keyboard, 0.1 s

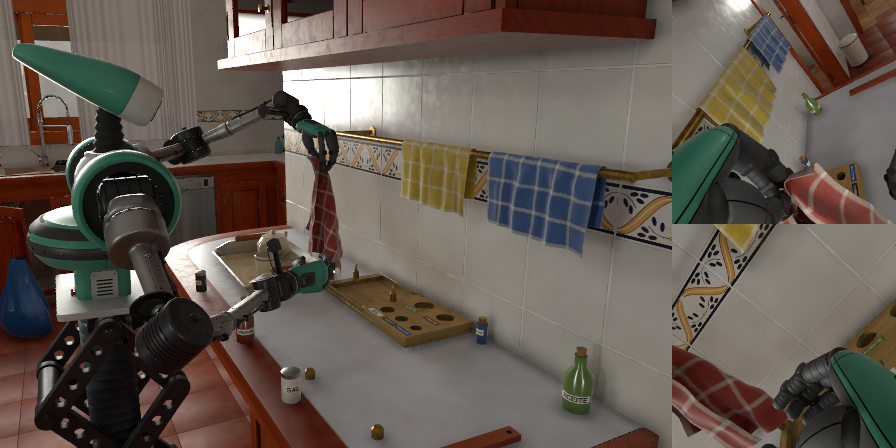R -63 412 1340, -8 0 100, 100 -1 8, 30, tips 15 25 124, 21 70 125, 4 70 125, -12 71 122, -28 74 110. L -39 194 1458, 19 96 -19, -69 27 67, 0, tips 12 -53 119, 23 -57 126, 3 -58 126, -13 -50 122, -28 -52 109. Base. Camera 591, 0 23 97, 100 1 0

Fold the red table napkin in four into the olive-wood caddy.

R> a5 w4 e1 x1 thumb 0 2 1 index 0 -1 0 ring 0 -1 0
